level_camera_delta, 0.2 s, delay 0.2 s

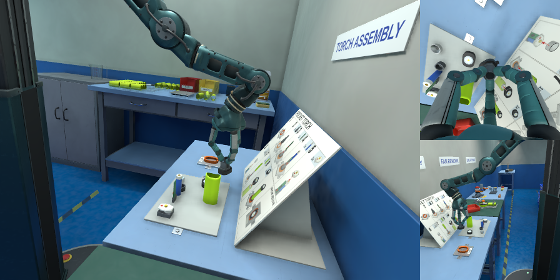R 81 263 647, 8 100 0, 97 -8 -22, 15, tips 0 -16 153, 14 8 152, -13 8 152. Base. Camera 361, 3 31 95, 99 -11 0

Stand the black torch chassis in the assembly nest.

R491506542503534503485t500512495i487492493m514492492 B500500500
